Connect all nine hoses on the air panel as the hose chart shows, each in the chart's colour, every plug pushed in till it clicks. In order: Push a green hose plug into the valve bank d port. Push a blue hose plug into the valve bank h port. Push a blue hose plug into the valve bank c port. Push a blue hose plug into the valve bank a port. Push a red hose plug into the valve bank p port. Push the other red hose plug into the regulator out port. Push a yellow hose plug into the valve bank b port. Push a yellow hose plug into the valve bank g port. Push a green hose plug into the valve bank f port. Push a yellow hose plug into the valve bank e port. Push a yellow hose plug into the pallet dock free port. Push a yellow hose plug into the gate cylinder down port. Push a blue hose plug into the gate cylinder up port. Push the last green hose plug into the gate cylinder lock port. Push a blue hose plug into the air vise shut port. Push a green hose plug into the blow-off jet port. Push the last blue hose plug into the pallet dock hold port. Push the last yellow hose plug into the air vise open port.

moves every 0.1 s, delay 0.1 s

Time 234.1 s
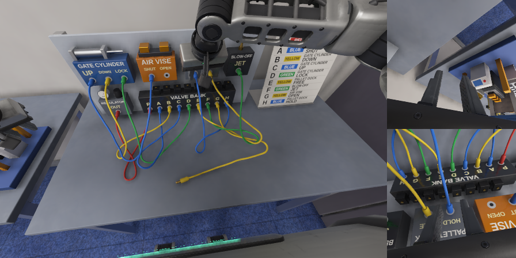C552 R500567344481585549407500464030e582522304 L374587310466587537426500433031e369531222 E493552

R497511450499468499500
R496516451499467500500
R496522452499466500500
R496526454499466499500
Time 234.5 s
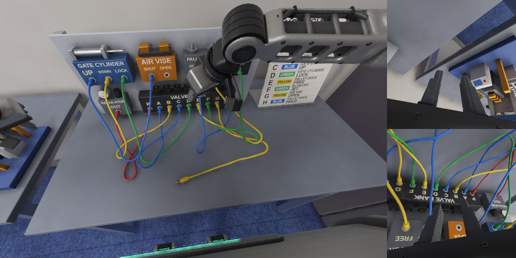C552 R499572325463585537430500429030e592526299 L374587310466587537426500433031e369530222 E493552

R496530457499466499500e513513492
R497533461499466500500e509513493
R498537464499467500500
R498540467500468500500
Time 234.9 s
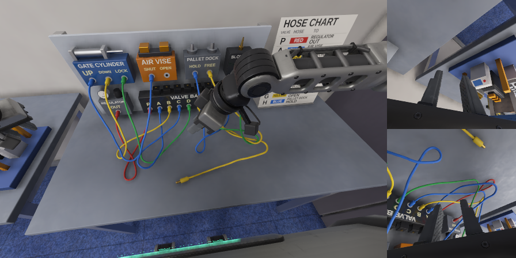C552 R498588306450586511479500402030e597533297 L374587310466587537426500433031e369530222 E493552

R498542471500469500500
R498543474500470499500
R499540479500474499500
R499534483500479500500
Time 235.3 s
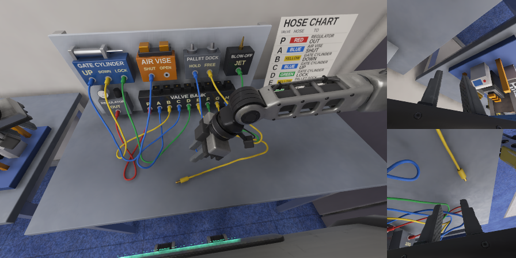C552 R497604295451587491518500402030e594541297 L374587310466587537426500433031e369530222 E493552

R500524488500486500500e492509503
R500515493500491500500e493504503
R500507498
hold
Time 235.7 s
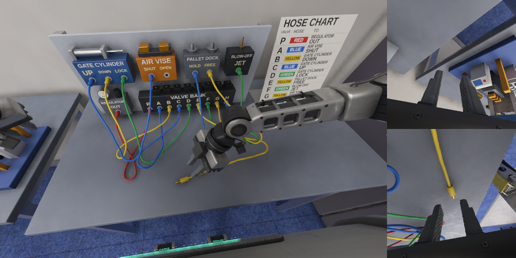C552 R497613291453586482536500407030e591544298 L374587310466587537426500433031e369531222 E493552

R500500500
hold
R499501499500500500497
R491507497
R484514495501500499496
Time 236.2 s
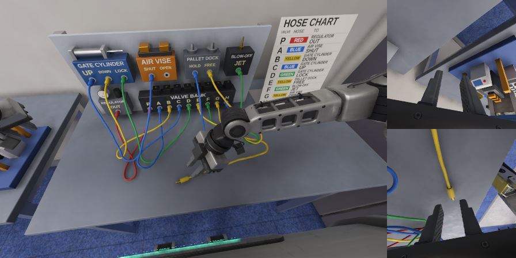C552 R495614290453586482536500407027e590545299 L374587310466587537426500433031e368531222 E493552

R484519495
R488521496
R493521498500500500500
R498519500
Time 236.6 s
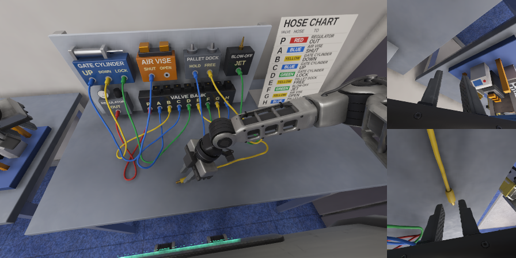C552 R490623288454587482536500407025e583551301 L374587310466587537426500433031e369530222 E493552

R500514500
R500510500
R500505500
hold
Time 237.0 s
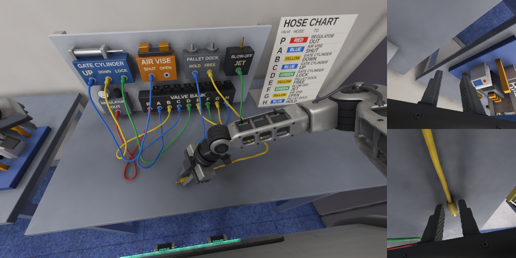C552 R490628288454587482537500407025e582554300 L374587310466587537426500433031e369530222 E493552

hold
R501500500500500500475
hold
R500500500
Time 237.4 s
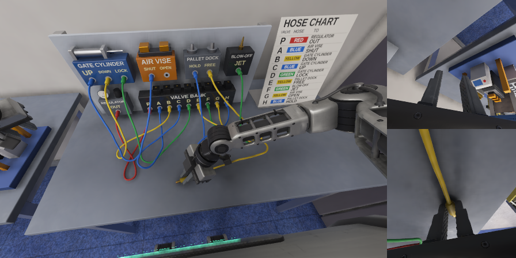C552 R490628288454587482536500407013e583554300 L374587310466587537426500433031e369530222 E493552

hold
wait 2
R500495500
R500490500
R500484499
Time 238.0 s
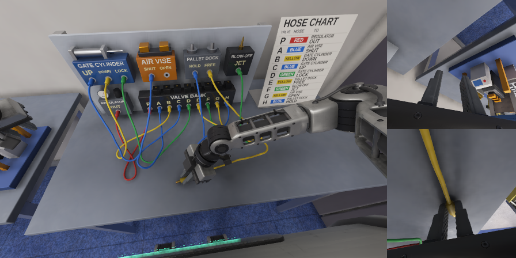C552 R490626288454587482537500407013e583553300 L374587310466587537426500433031e369530222 E493552

R499480498500502500500
R498474497500506500500e503486503
R496468498500510500500e503485503
R493461500500517500500
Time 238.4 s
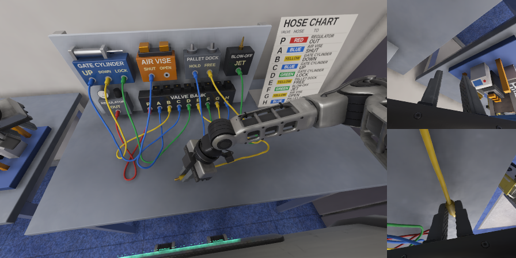C552 R489617288453587485531500405013e584547301 L374587310466587537426500433031e369530222 E493552

R490455504499523500500
R488452509499527501500
R488451513500529501500
R488452518500531501500
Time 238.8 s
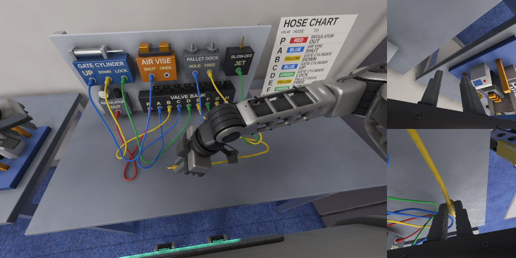C552 R485597290450587502496500400013e582542303 L374587310466587537426500433031e369531222 E493552

R488455523500533501500
R489459529500533501500e476477511
R490462534500533500500
R492467539500532500500
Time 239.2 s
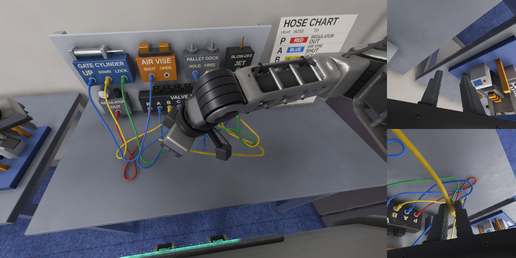C552 R480576303458586528445500416013e572533308 L374587310466587537426500433031e369530222 E493552

R493471543501532501500
R495475547501531501500
R495479549501530501500
R496485551501529500500
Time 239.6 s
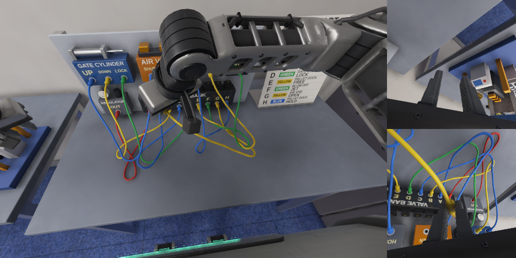C552 R477565323474586544414500450014e563526310 L374587310466587537426500433031e369530222 E493552

R497490552501527500500e476490502
R497499549501522500500e477495501
R497509545501517500500e482500500
R497519538501511500500
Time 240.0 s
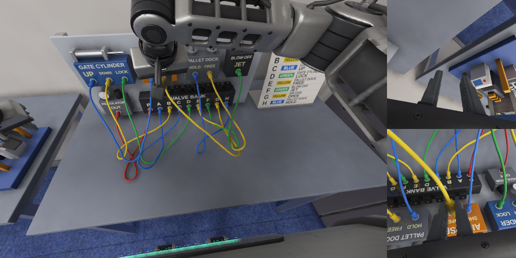C552 R476564343490585551402500481014e553524310 L374587310466587537426500433031e369531222 E493552

R497523532501506500500
R498524523
R498521516
R498515511
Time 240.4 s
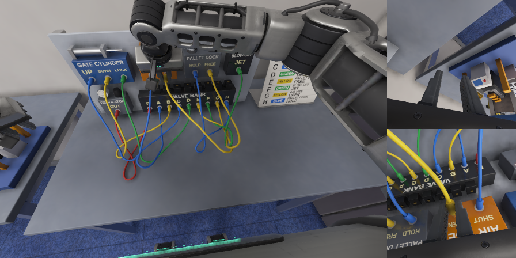C552 R475573354493585552401500487014e549529310 L374586310466587537426500433031e369530222 E493552

R499510506
hold
hold
R500500500
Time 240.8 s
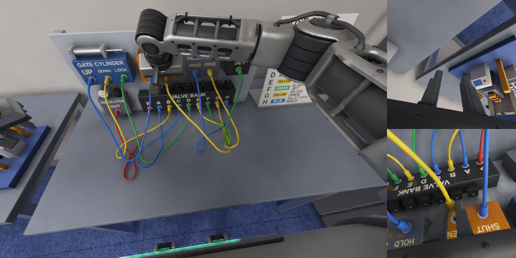C552 R475575356493585552401500487014e549530310 L374586310466587537426500433031e369530222 E493552

hold
R500500501
R500500503498500500500
R499500506496500500500
R498500507495500500500
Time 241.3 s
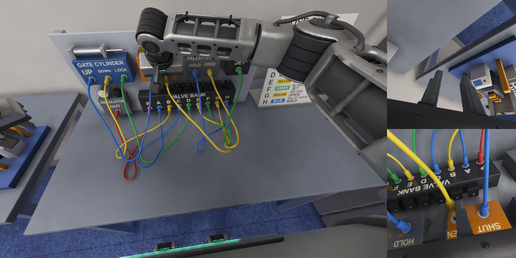C552 R474576357493587549401500487014e548530310 L374586310466587537426500433031e369530222 E493552

R499499508496500500500
R499499509
R499499509
R498499510
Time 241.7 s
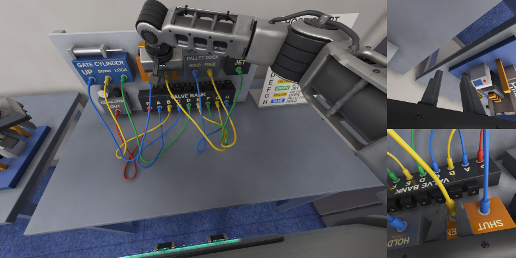C552 R474575361494588546401500487014e545530310 L374586310466587537426500433031e369530222 E493552

R498498512501500500500
R498498514
R498497513
R498497513
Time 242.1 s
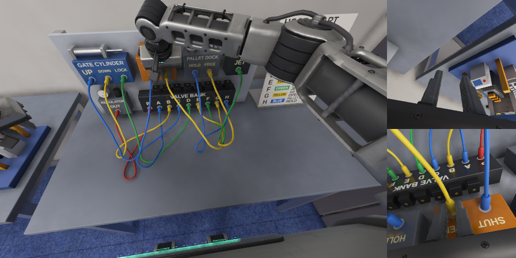C552 R473575364495589544401500487014e542530310 L373586310466587537426500433031e368530222 E493552

hold
hold
hold
R499499503
R500500498
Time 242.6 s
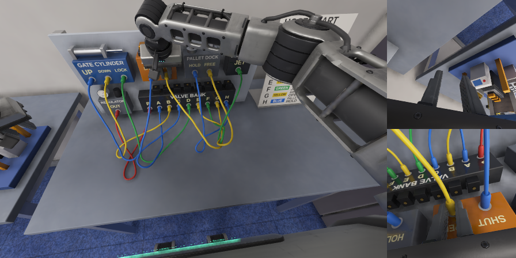C552 R474575364494589545401500487014e542530310 L374586310466587537426500433031e368530222 E493552

R500500497
R500500498501500500517
hold
hold
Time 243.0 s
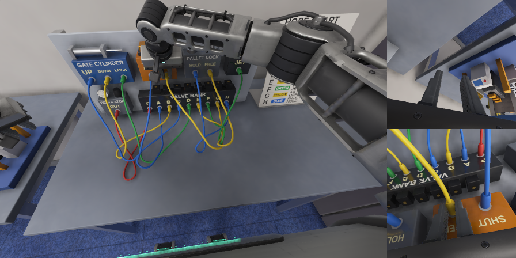C552 R474575363494588547401500487031e544530310 L374586310466587537426500433031e369530222 E493552

hold
R500500500
hold
hold
R501494495
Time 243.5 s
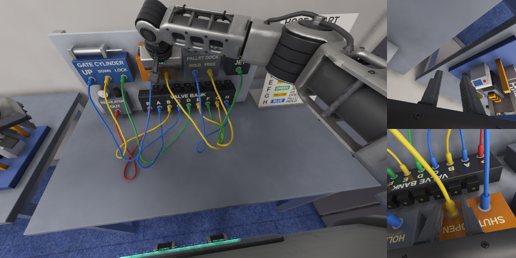C552 R474575363494588547401500487031e544530310 L374586310466587537426500433031e369530222 E493552

R502488489e506492501
R506483481e514489501
R512483477e520488501
R522486477
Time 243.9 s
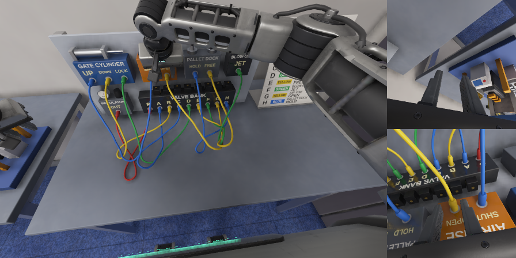C552 R477569355494588548401500487031e549527310 L374587310466587537426500433031e369530222 E493552

R532489479499500500500
R543493484
R550497488
R553499491
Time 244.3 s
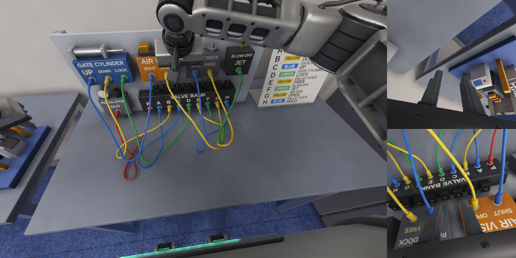C552 R496566348494588547401500487031e567526309 L374586310466587537426500433031e369530222 E493552

R553499491
R554499491e551499481
R554499491
R553498491
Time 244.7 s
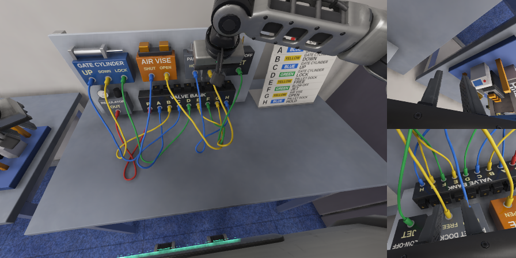C552 R516565345493588547401500487031e589527301 L374587310466587537426500433031e369530222 E493552

R553499491
R553499492
R552499492
R547498492
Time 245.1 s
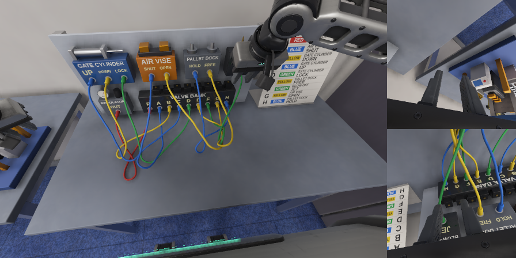C552 R541565341494588547401500487031e607528287 L374587310466587537426500433031e369530222 E493552

R540499493
R528499496
R517499497
R508500499
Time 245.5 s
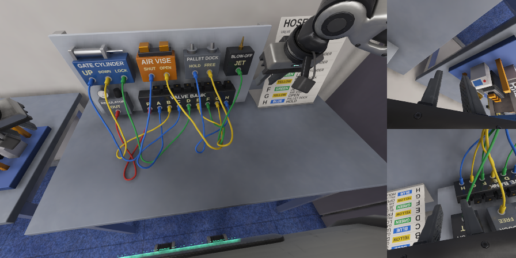C552 R552564339494588547401500487031e616529277 L374587310466587537426500433031e369530222 E493552

hold
hold
hold
hold
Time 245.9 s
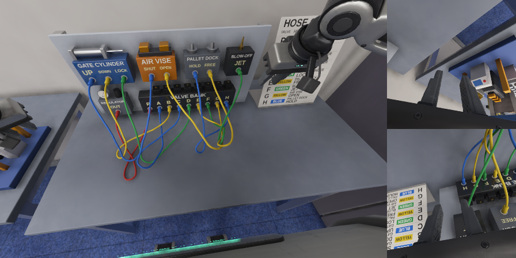C552 R552564339494588547401500487031e616529276 L374587310466587537426500433031e369530222 E493552

hold
hold
hold
hold
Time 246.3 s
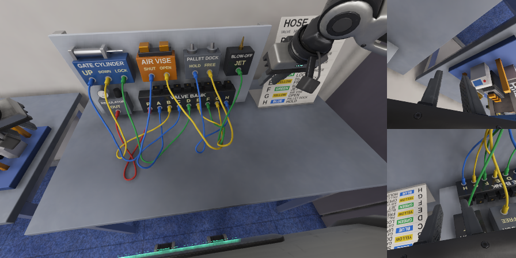C552 R552564339494588547401500487031e616529276 L374587310466587537426500433031e369530222 E493552

hold
hold
hold
hold
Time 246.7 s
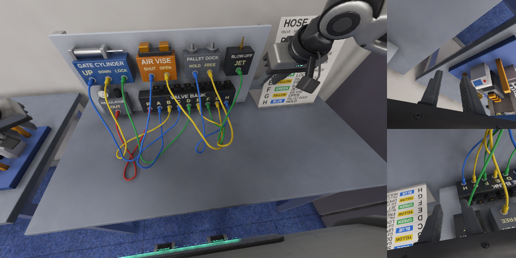C552 R552564339494588547401500487031e616529276 L374587310466587537426500433031e369530222 E493552

done
